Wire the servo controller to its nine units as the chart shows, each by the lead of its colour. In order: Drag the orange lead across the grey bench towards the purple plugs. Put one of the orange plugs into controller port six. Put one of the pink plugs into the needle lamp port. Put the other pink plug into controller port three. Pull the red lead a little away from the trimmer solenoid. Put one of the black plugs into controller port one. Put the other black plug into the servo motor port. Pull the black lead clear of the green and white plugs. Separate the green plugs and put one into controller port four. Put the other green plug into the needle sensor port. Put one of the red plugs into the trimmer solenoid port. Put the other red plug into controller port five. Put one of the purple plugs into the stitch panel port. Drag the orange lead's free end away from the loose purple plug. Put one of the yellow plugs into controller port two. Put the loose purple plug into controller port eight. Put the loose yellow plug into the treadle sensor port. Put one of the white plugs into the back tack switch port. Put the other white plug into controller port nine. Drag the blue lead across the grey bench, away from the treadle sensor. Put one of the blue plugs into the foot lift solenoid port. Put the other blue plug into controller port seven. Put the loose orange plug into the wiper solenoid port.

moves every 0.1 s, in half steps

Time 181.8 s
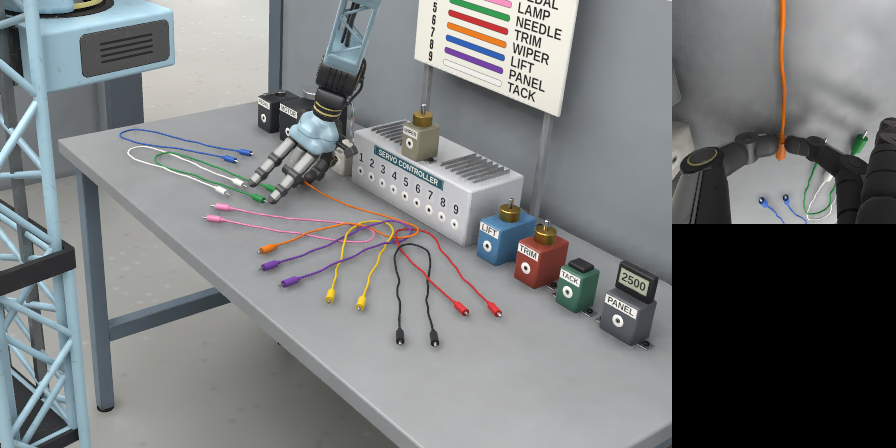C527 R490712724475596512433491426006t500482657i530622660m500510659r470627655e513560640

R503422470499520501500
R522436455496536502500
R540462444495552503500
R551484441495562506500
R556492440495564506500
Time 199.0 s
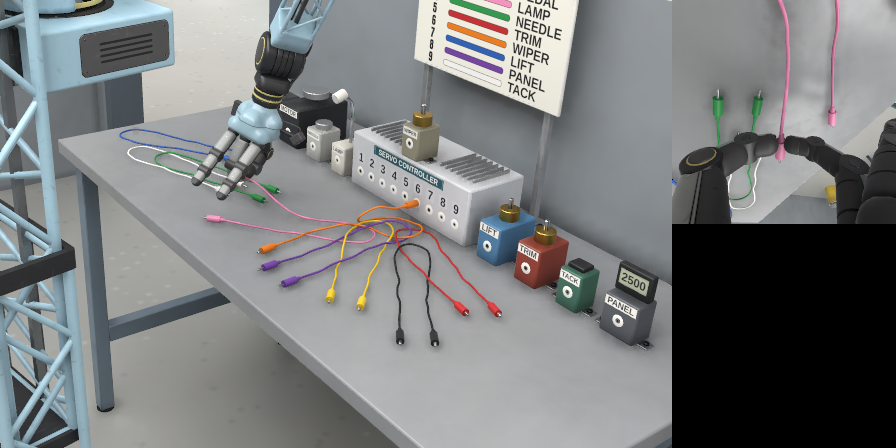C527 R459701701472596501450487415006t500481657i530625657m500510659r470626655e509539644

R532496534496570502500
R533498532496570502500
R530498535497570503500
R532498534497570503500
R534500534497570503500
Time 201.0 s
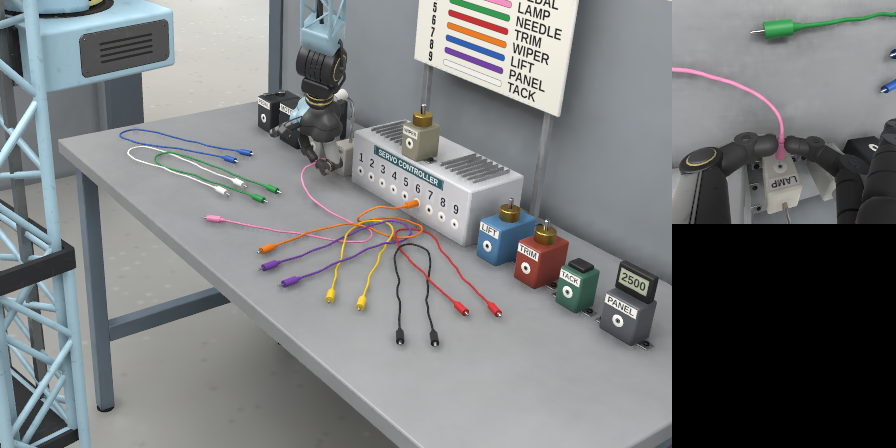C527 R497707737498594533441472576006t500481657i530625657m500510659r470626655e490537665

hold
R501502501
R505506507497498497500
R508510515496498496500
R511508515496498496500
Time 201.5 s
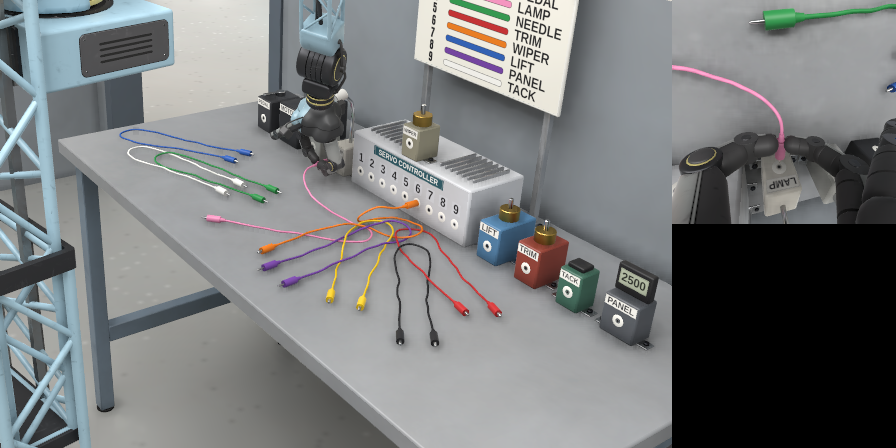C527 R498709739500595531439475575006t500481657i530625657m500510659r470626655e489539667

R512504511
R510500507
hold
R501498501
hold
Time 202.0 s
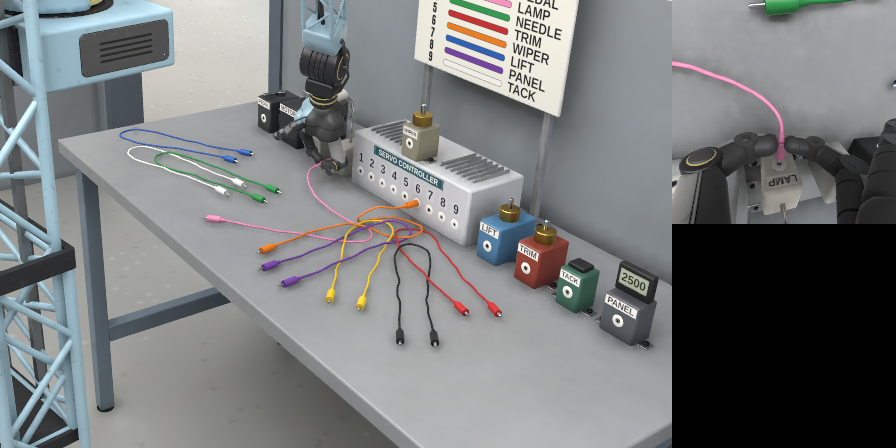C527 R500709740500595531439476575006t500481657i530625657m500510659r470626655e488540668

hold
R500500500
hold
R502502504
R503504505
R504506504
R504504504
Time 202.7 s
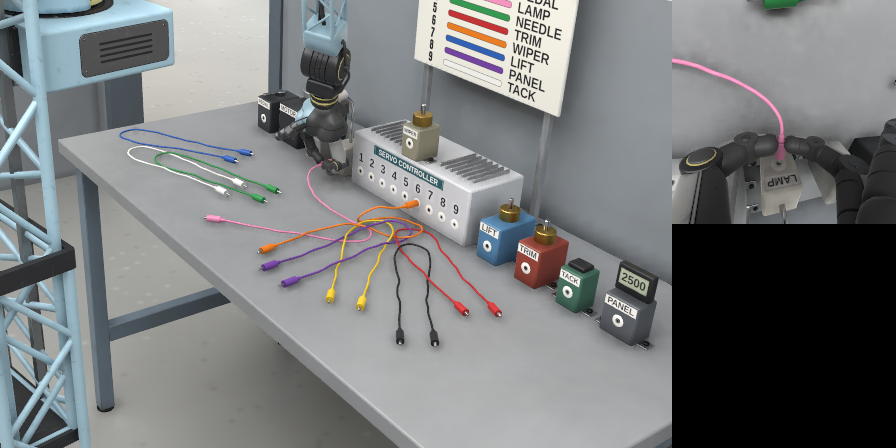C527 R500710741500595531439476575006t500481657i530625657m500510659r470626655e488541668

R506500505
R509498508
R512498511500496500500
R515498513500492500500
R519496515501492499500
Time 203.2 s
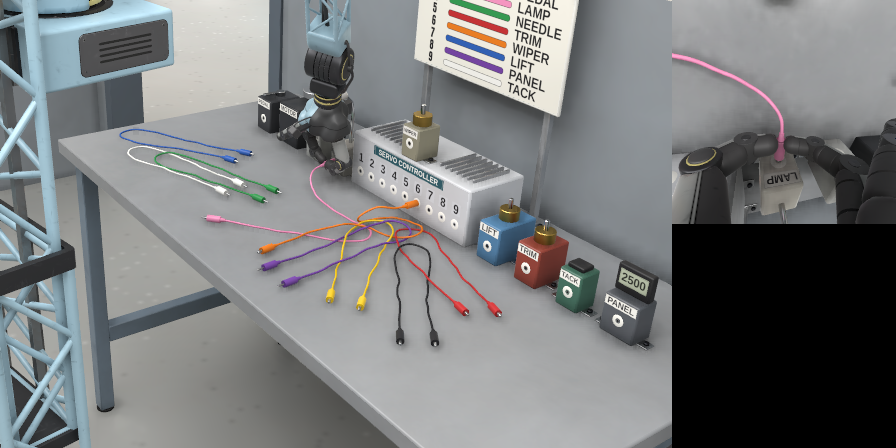C527 R502710743499595530437476574006t500481657i530625657m500510659r470626655e490543667

R518496516503494500500
R518496516
hold
R510498509500498500500
Rr500501498
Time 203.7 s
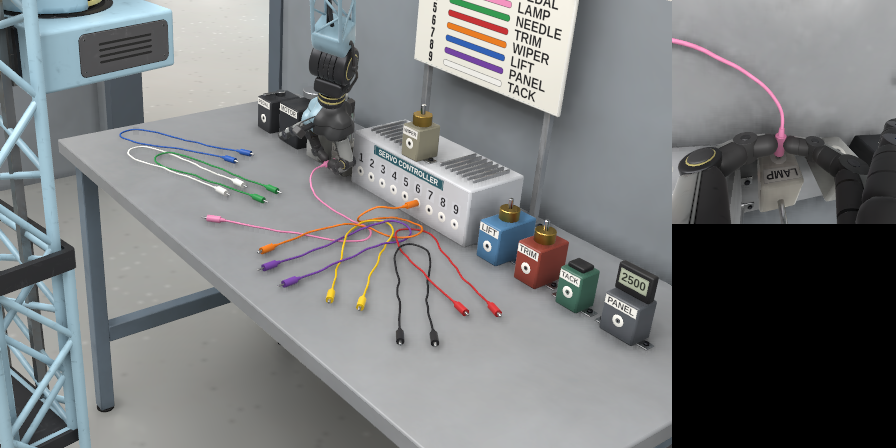C527 R503710743498595531435475572006t500480657i530625657m500509659r470627655e492544665

Rt500510495m500486491r500504495
Rt500508497m500489494r500502498
R504498504t500503499m500496498r500500501
R500500500t500499500m500499500r500497504
R499502499m500501500r500497503
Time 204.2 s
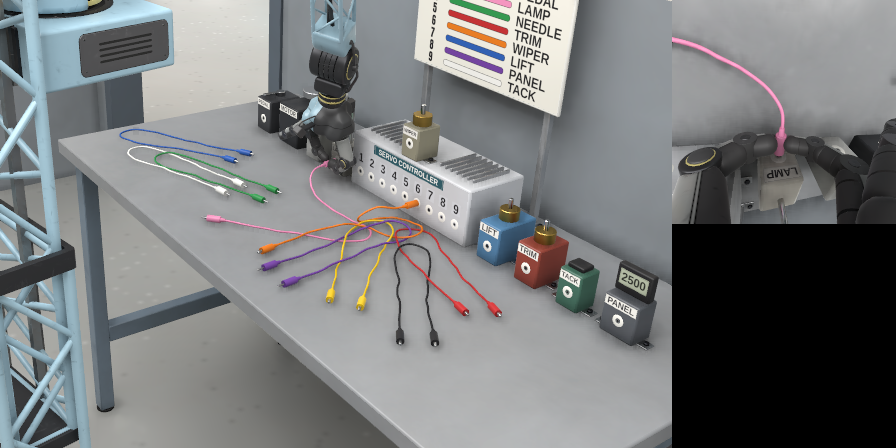C527 R503709743498595531435475572007t500480657i530625657m500510659r470628654e492544665

R496502496501500499500t500499500
R485502484504508493500t500499500m500501500
R476502476508516488500t500497500m500502500
R482500481508514491500
R494498492504506496500t500499500m500503500
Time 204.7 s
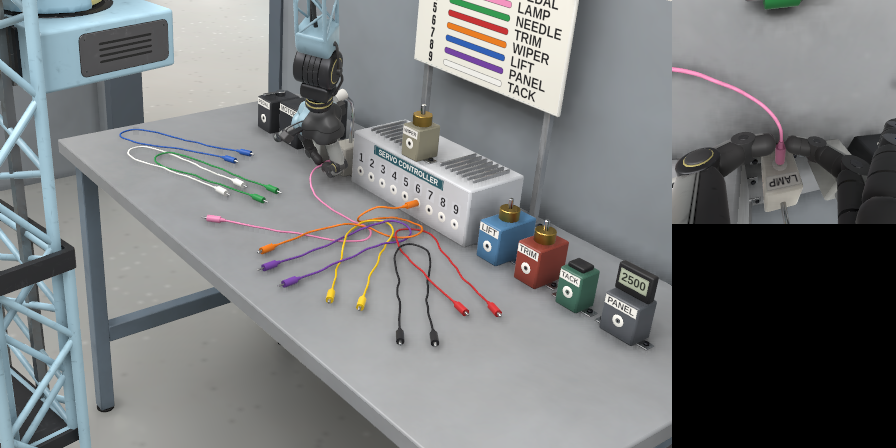C527 R500710740506593535439475575011t500477657i530625657m500512659r470626656e484539671

R505498497t500501500m500505500r500499501
Rt500503500
Rt500504501
Rt500502501m500500501
R501502499t500504501m500496501
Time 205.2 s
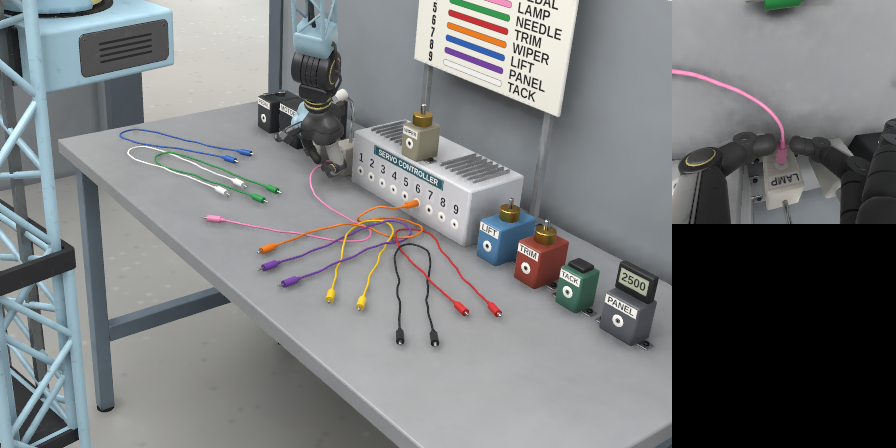C527 R500709740507593535439475576013t500480658i530625657m500517660r470625656e483538672

R503502500t500505500
R503502500t500505500m500495500
Rt500505500m500495500
R501500501t500504500m500495500
R503496503t500504500m500499500
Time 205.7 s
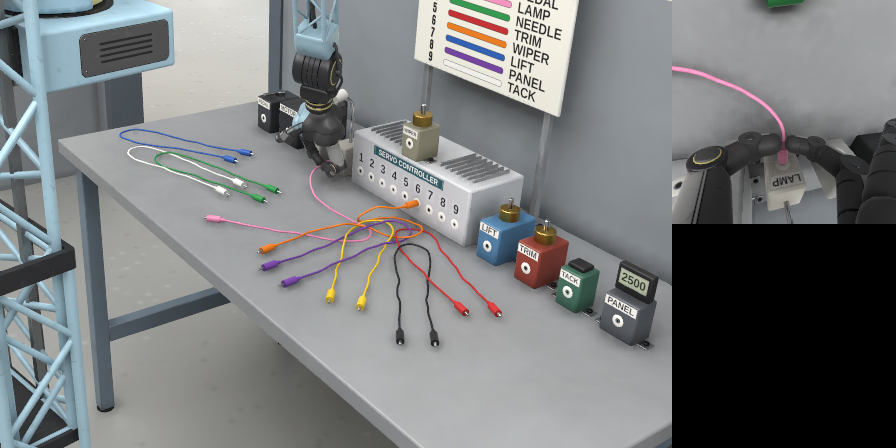C527 R501710740506593535439476576003t500485658i530625657m500511661r470625656e484539671

R506496505t500504497i500499501m500493496r500498502
R512496508t500510493i500495504m500483489r500495505
R515498511t500515490i500492507m500475483r500493506
R516496515t500516490i500492507m500476484r500492507
Ri500492506r500492506
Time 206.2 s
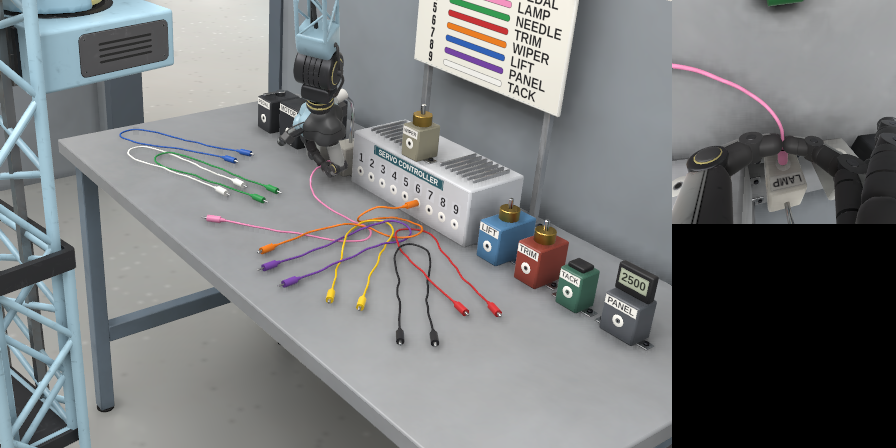C527 R501710740506594534440476576000t500486658i530619662m500508659r470619662e484540671

Rt500516490i500492506r500492506
R516494512t500515490i500493505m500479486r500492506
Rt500512492i500493505m500482489r500492505
Rt500510494i500496503m500485492r500496503
R515492513t500508495i500499500m500489494r500501499
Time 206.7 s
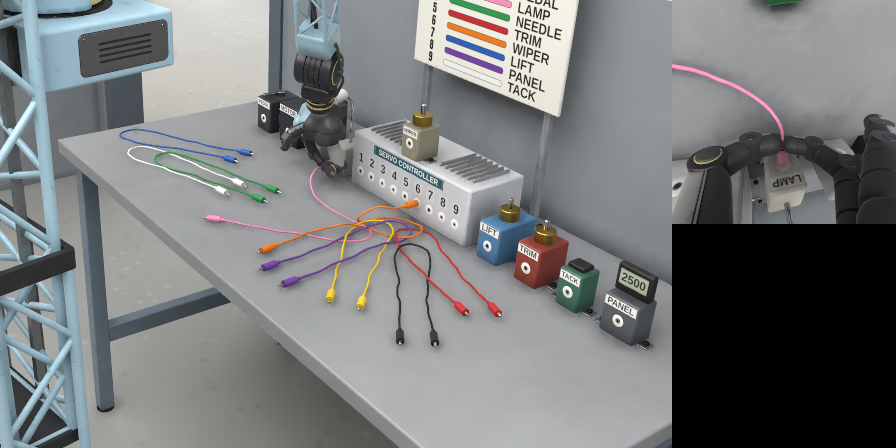C527 R501710740506594535440476576000t500486658i530608670m500508659r470607670e484540671

R515488516t500506497i500504497m500492497r500502498
Rt500505497i500507495m500494497r500506496
R516490515i500503498m500493497r500503497
Rt500506496i500502499m500492496r500501499
Rt500507496i500502499m500491495r500503497
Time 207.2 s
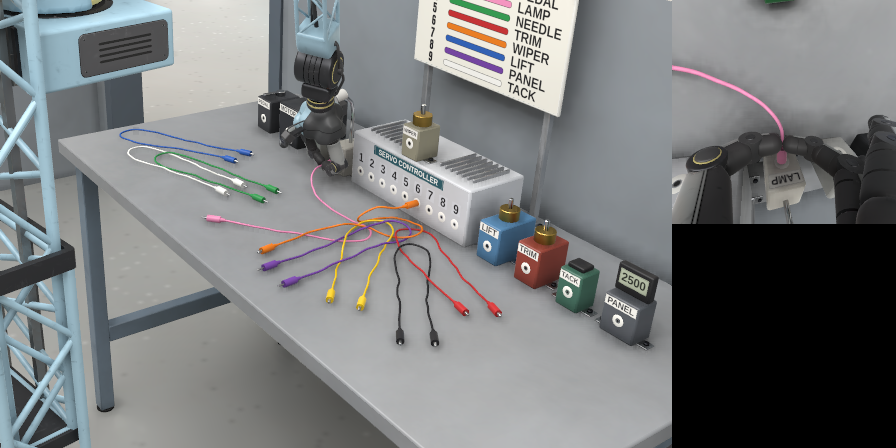C527 R501710740506594534440476576000t500485659i530613667m500508660r470610669e484539671

hold
Rt500508495i500503498m500490494
hold
R509496505t500507496i500503497m500491495r500507495
R504498501t500500498i500505496m500500498r500508494
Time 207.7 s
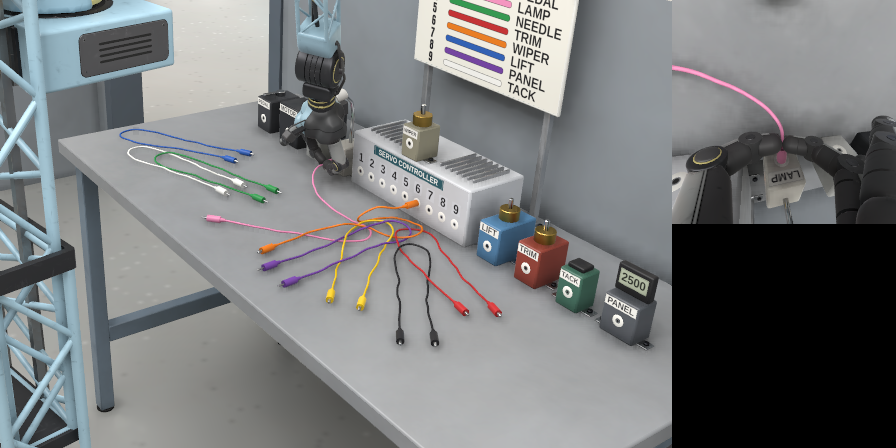C527 R502709741506594535440476576000t500485659i530616665m500508660r470611668e484539671

R501500499t500493500i500508493m500510500r500511491
R499500499501500499500t500490499i500508493m500514500r500507495
R496492496t500490500m500514501r500505496
R490476493t500494500i500505496m500508501r500505496
R479452484t500498500m500503501r500505495
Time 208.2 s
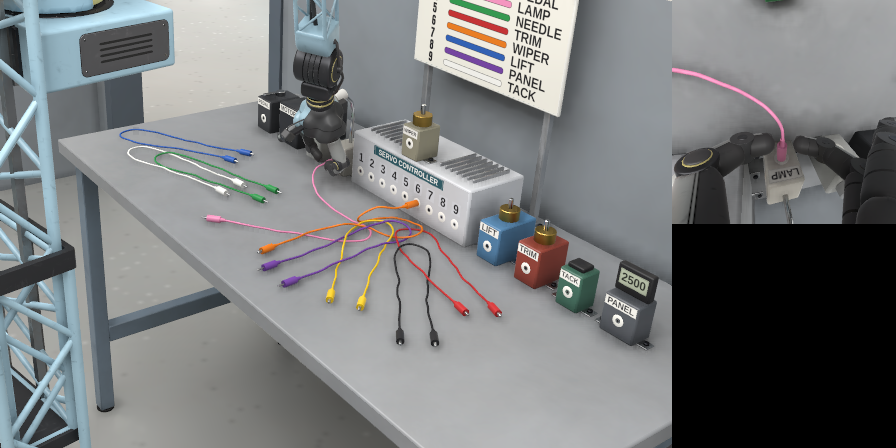C527 R501707740507593536440475576024t500476658i530622660m500523660r470621660e483537671

R460432470i500504497
R448432456499486499500i500501499m500499500r500503497
R440452444497464497500r500503497
R446476438496446499500r500503497
R451490437496436499500r500503497
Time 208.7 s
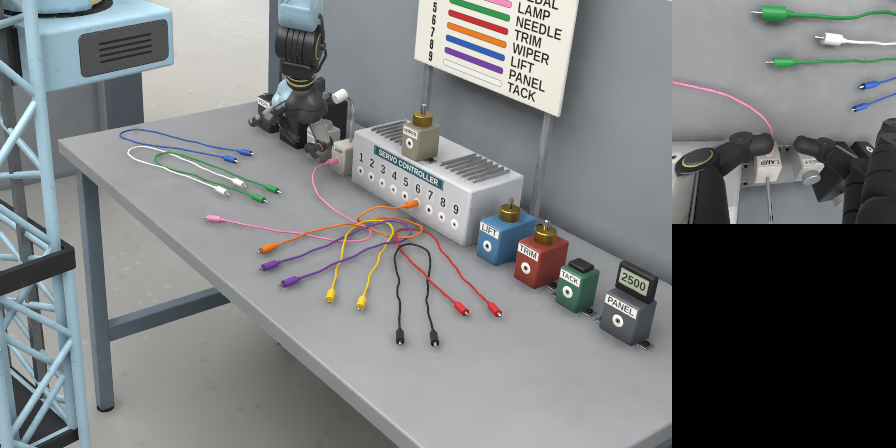C527 R488694729501594535424478561024t500475658i530623658m500522660r470620661e483520667

R456494441496430499500i500502498r500503497
R456498444497428497500r500503497
R459500444497428497500r500503497
R459502444499428499500r500503497
R462502444499428499500r500503497e570528428
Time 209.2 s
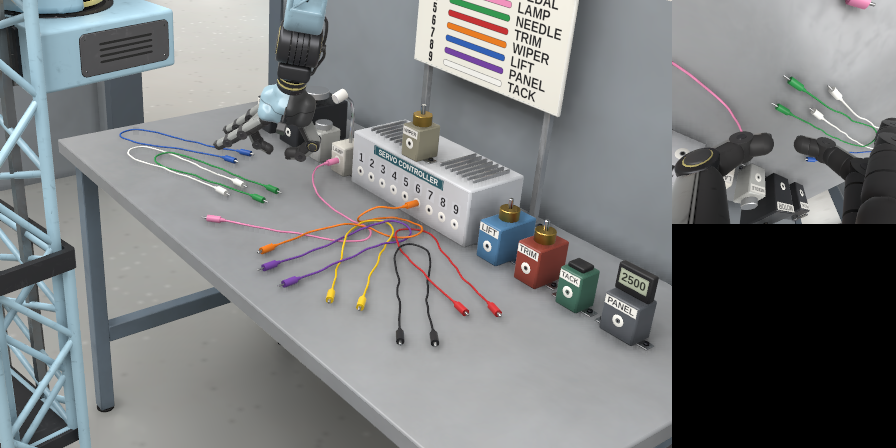C527 R475693714483595528402482503024t500475658i530623659m500522660r470617664e498520652

R463502445500428497500e560532436
R459504447500428497500r500505496
R462504447500428497500r500506495
R462504447501430499500
R462506447501430499500r500505496
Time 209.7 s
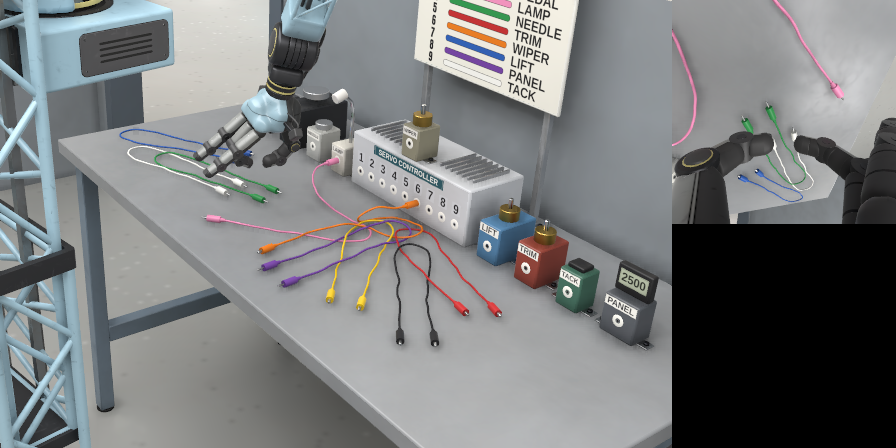C527 R465693699473595514419486442024t500475658i530623659m500522660r470619662e510527638

R462506447501428499500r500505496
R462506447501428499500
R460506448501430499500r500503497
R460510448503430500500
R462516452503436500500r500503497
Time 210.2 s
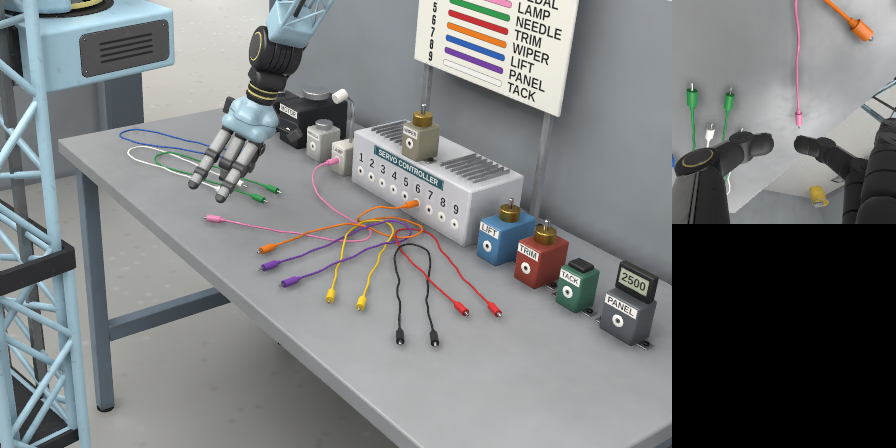C527 R455695685471596498471490405024t500475658i530623659m500522660r470622660e514534634

R469522459503444500500r500504496
R479526470501460499500
R488530484500480500500
R497524495500494500500r500505496
hold
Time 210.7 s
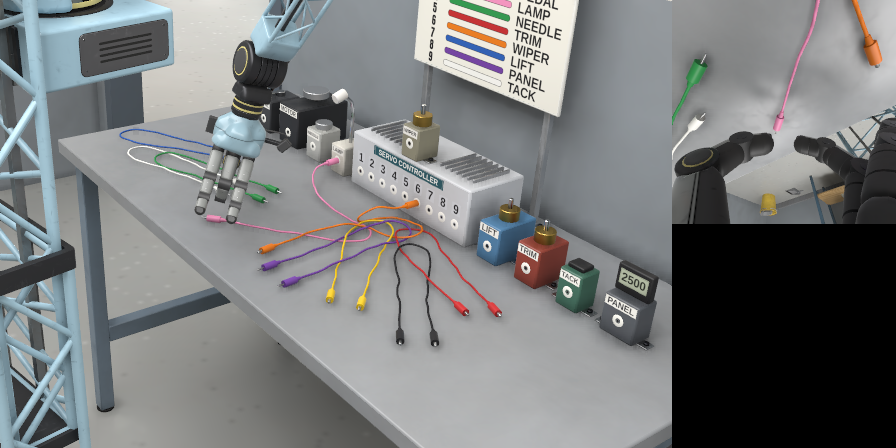C527 R450702679473596492501492400024t500475658i530623659m500522660r470622659e513540637

R500502500r500503497
hold
hold
R497510500500498500500
R494524500500494500500
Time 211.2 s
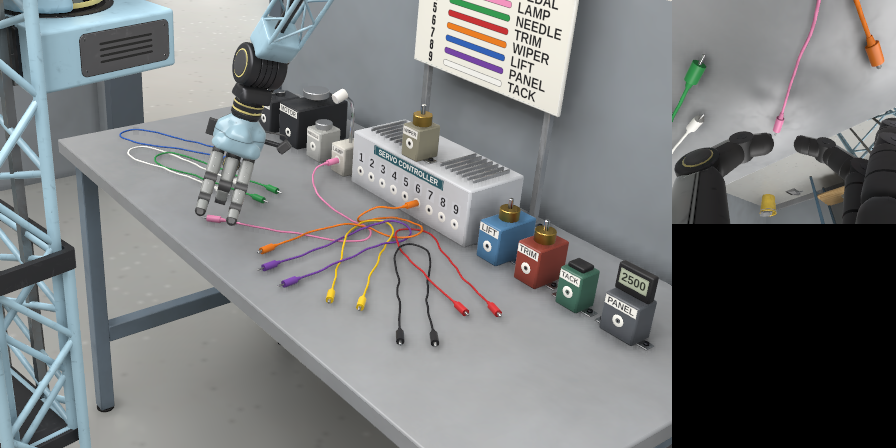C527 R450703679473596492502492400024t500475658i530623659m500522660r470625656e513540638

R493538502499490499500
R495544503499490499500
R493546502500492500500
R496542502
R497532500
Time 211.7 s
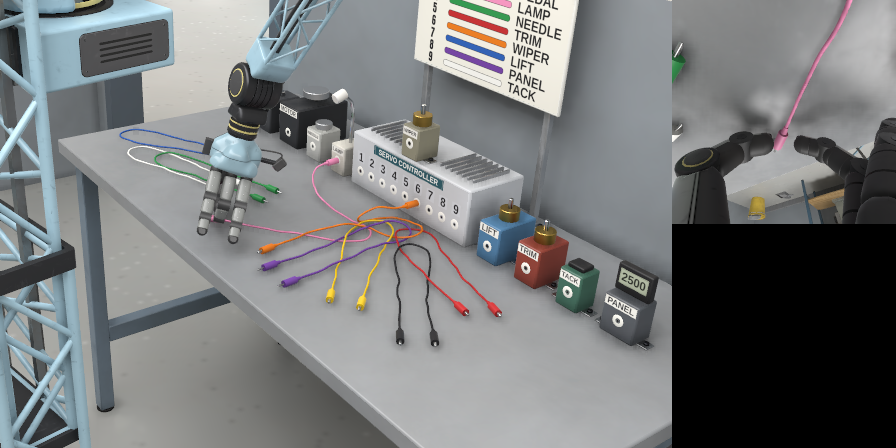C527 R448714679474596489509491401024t500475658i530623659m500522660r470625656e511550643

R500520500
R500510497
hold
hold
R503504497t500501502i500502498m500496500
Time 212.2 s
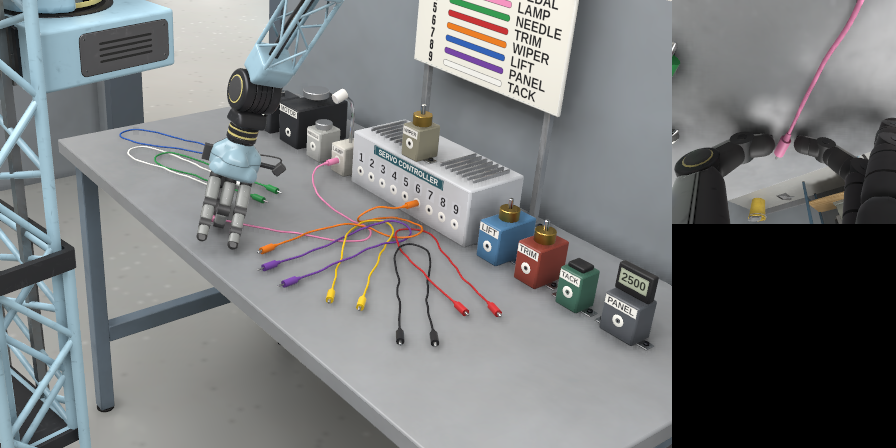C527 R448716680474596490509492401022t500477656i530623659m500522660r470625656e511551644

R503502497497500500500t500503502m500495500
R503504497m500495500
R500508497t500503501m500495500e503512497
Rt500503501m500495500e501510499
R500508494m500495500
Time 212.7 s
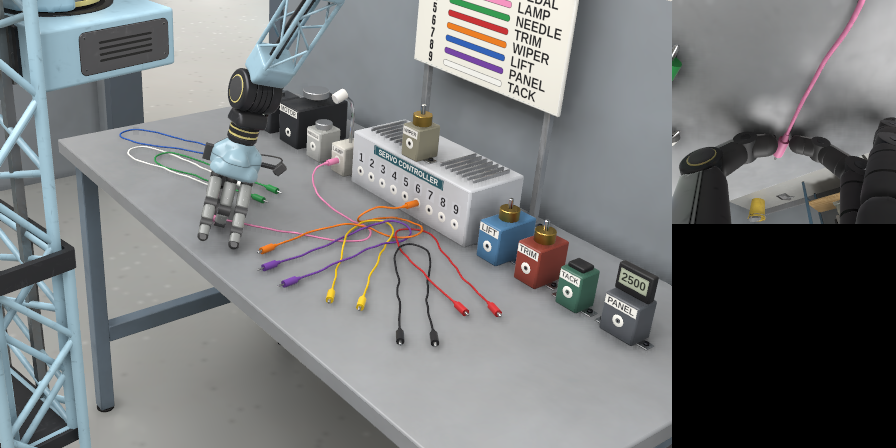C527 R449716680474596490509492401012t500481656i530622660m500516660r470625656e511552643

Rm500499500
Rt500502499i500501499m500492495r500497503
Rt500507496i500498502m500483489r500493506
Rt500512493i500494505m500476484
Ri500492506m500479487r500492506
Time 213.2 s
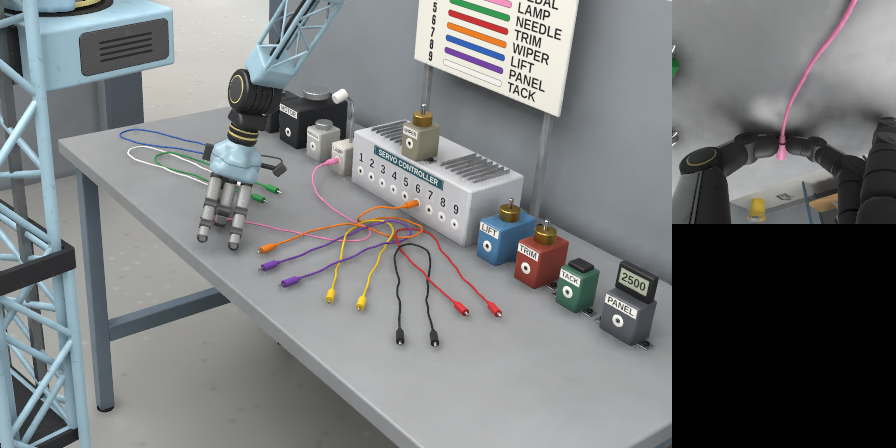C527 R449716680474596490509492401007t500482655i530619662m500512658r470620661e511552643

Rt500514494i500491507m500479488r500492506
Rt500513494i500492506r500492506
Ri500492506r500492505
Ri500507494r500509493
Ri500511490m500479487r500513489
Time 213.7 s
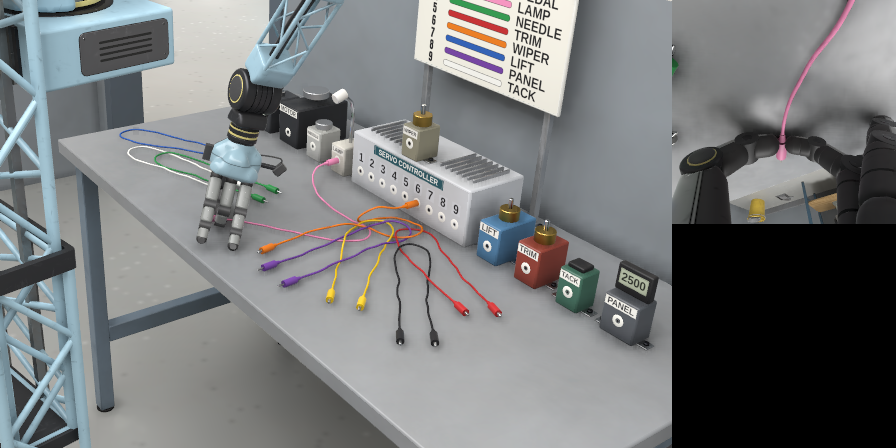C527 R449716679474596489509491401006t500482656i530615665m500511659r470611667e511552644

hold
Ri500510491r500508493
Rt500511495i500507494r500503497
Ri500504496
Ri500501499r500501499
